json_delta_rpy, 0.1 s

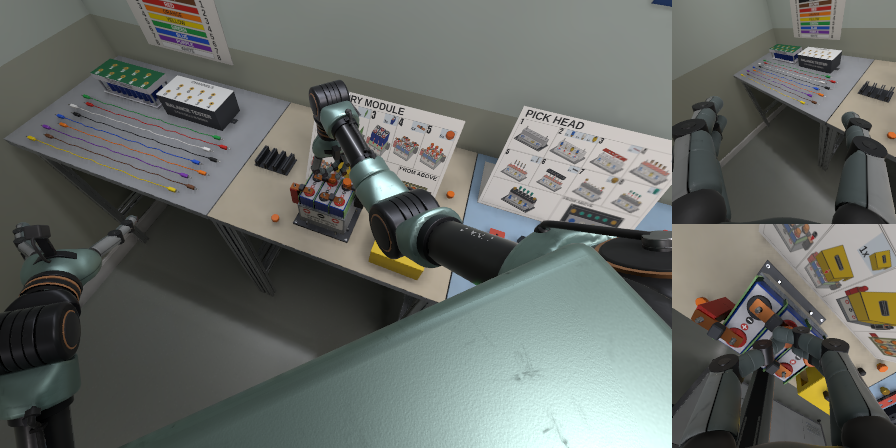R 621 -223 164, 0 0 -100, 0 -100 0, 0, tips 0 -7 142, 12 -3 139, -12 16 146. L 529 284 348, 93 4 -37, -5 -97 -25, 126, tips 0 75 145, 12 -74 147, -12 -74 147. Base. Camera 114 -25 801, 48 -20 -86, -39 -92 0

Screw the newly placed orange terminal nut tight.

{"right": {"position": {"x": 0.2, "y": -0.2, "z": 1.3}, "grip": 0.03, "thumb": {"thumb_x": 0.0, "thumb_y": -14.1, "thumb_z": 5.1}, "index": {"index_x": 0.0, "index_y": 11.1, "index_z": 3.1}, "middle": {"middle_x": 0.0, "middle_y": 11.4, "middle_z": 3.5}}, "left": {"position": {"x": 0.3, "y": -0.1, "z": -0.1}}}
